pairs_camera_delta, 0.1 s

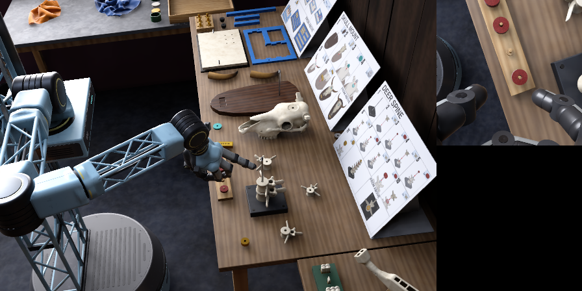R -18 86 1502, 21 46 86, 95 9 -29, 51, tips 0 -37 176, 30 125 157, 0 37 178, -30 -25 119. Base. Camera 2041, -8 -74 -67

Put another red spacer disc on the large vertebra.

position x=+8 y=-28 z=+60 rotation rx=-3.5 ry=-8.4 rz=-6.8 grip=-1 thumb thumb_x=+0 thumb_y=+0 thumb_z=+0 index index_x=+0 index_y=+2 index_z=-3 middle middle_x=+0 middle_y=+0 middle_z=+0 ring ring_x=+0 ring_y=+0 ring_z=+1 | base forward=+0 left=+0 turn_left=+0.0
